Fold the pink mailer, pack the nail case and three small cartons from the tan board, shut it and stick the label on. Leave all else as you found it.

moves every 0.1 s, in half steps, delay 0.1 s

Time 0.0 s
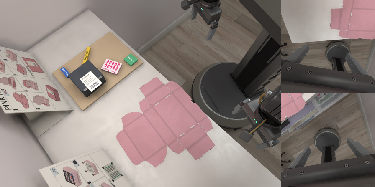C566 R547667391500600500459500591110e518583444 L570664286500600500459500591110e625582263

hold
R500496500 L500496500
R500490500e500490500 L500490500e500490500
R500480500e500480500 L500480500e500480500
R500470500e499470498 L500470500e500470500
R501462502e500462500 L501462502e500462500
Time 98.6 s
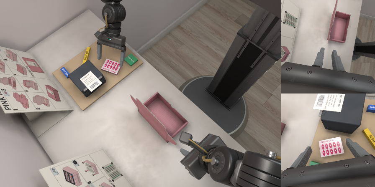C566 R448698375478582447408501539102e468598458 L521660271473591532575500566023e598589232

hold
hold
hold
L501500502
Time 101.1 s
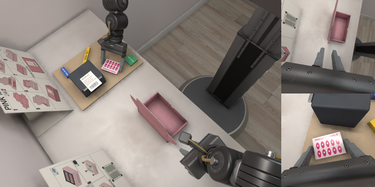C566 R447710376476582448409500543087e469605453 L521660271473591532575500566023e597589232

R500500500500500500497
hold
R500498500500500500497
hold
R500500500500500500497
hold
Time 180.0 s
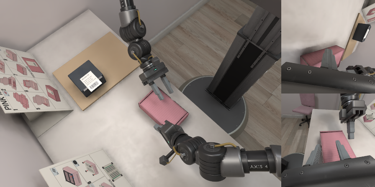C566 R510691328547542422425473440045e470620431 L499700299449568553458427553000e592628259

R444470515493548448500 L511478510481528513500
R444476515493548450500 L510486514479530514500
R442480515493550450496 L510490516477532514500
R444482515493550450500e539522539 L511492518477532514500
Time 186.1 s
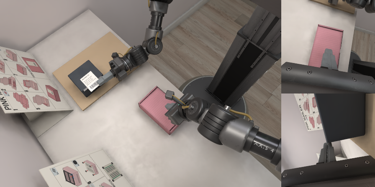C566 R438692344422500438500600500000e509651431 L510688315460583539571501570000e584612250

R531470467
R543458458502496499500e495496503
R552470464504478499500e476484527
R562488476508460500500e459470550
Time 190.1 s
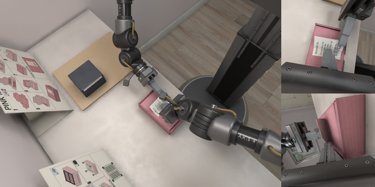C566 R507698330561531428478595523000e473626424 L505700320459583539571501570000e580618258

R501494502500500500510
R501490502
R501490502
R499494502
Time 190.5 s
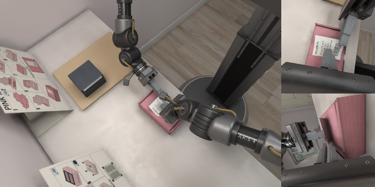C566 R507697330561531427478595523010e473626425 L505700320459582539571501570000e580618258

R490494509
R480490520
R468484535
R459478548500500500519
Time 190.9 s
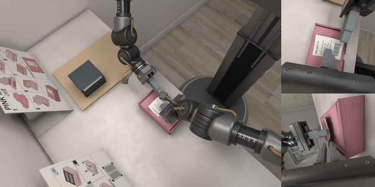C566 R505695332561531428478595523010e472624427 L505700320459583539571501570000e580618258

R461470556e481460544
R468462558499500498540e482454550
R474456558
R476458558500500500532
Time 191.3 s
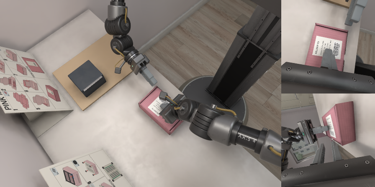C566 R497689344561531427479595523035e468614439 L505700320459583539571501570000e580618258

R479464547
R484474535
R492486519
hold
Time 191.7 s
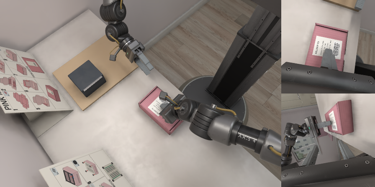C566 R494682353561532427478595523060e467609445 L505700320459583539571502570000e580618258

hold
R499500498
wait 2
R500500500 L501492498
L498482494
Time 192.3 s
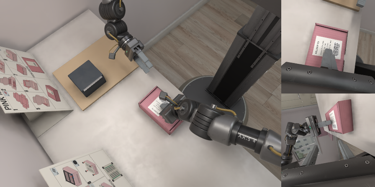C566 R493682353561531427478595523060e467609446 L506700320459583539571501570000e580618258

L477484481
L461496471
L465510476
L483516490
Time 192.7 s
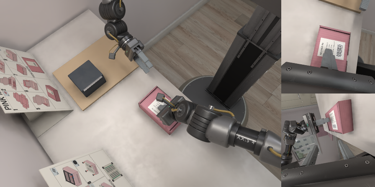C566 R493682353561531427478595523060e467609446 L502698316460583539571501570000e578616258

L498516499
L502504501
L504494501
L499484504
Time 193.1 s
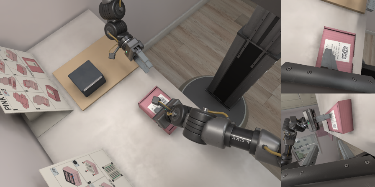C566 R493682353561531427478595523060e467608446 L499700315459583539571502570000e577616259

L475486523
L459496542e457496540
L466510538
L484516517
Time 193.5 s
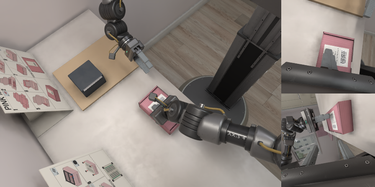C566 R493682353561531427478595523060e467609446 L496698319460583539571501570000e573616263

L498516501
L503504495
L505494495
L509484504
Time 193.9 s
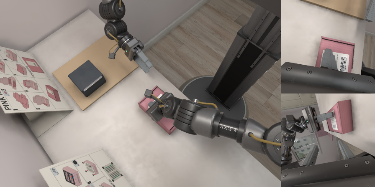C566 R493682353561531427478595523060e467608446 L493700322459583539571501570000e571616266

L535486540
L566498570
L561514559
L529520523e510516506
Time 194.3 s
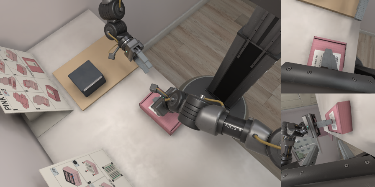C566 R493682353561531427479595523060e467609446 L500698328460583539571501570000e574618264

L505516503
hold
L498494499
L501484496
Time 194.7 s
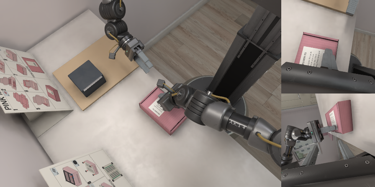C566 R493682353561531427478595523060e467608446 L504700331460583539571502570000e575620265

L521484478
L543496458
L538510463
L516520483
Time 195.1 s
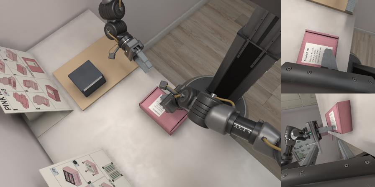C566 R493682354561531427479595523060e467609446 L508698327460583539571502570000e579619260

L502516499
L499506502
L499492502
L503476497500500500517
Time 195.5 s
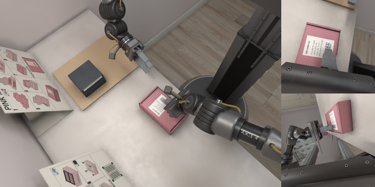C566 R493682353561531427478595523060e467609446 L510700325460583539571502570000e582620258

L521456478e513470463
L544446455500500500534
L556442444
L558442444500500500524
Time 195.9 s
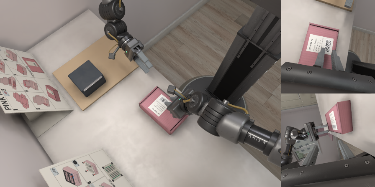C566 R493682353561531427479595523060e467609446 L514693321460583539571502570027e584615252

L558444444
L554446445500500500512
L546454455
L535466468e533466469
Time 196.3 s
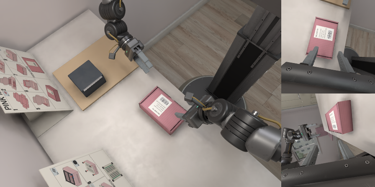C566 R493682353561531427478595523060e467609446 L526680308459583538571502571059e599606238

L518482483
hold
hold
hold
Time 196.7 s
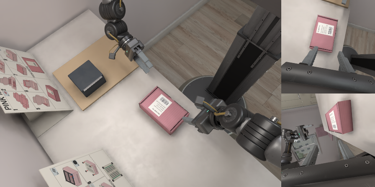C566 R493682353561531427478595523060e467609446 L530677305459583539571502571059e601603236

hold
hold
hold
hold
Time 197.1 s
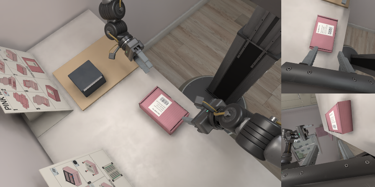C566 R493682353561531427478595523060e467609446 L530677305459583539571502571059e601603236

hold
hold
hold
hold
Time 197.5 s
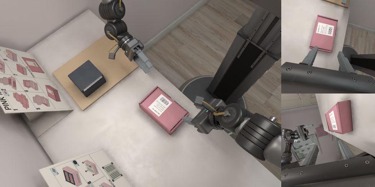C566 R493682353561531427478595523060e467609446 L529677305459583539571502571059e601603236

hold
hold
hold
hold
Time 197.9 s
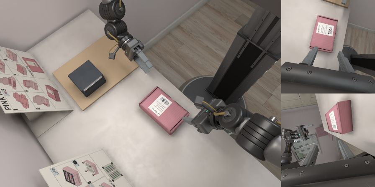C566 R493682353561531427478595523060e467609446 L530677305459583539571502571059e601603236

done
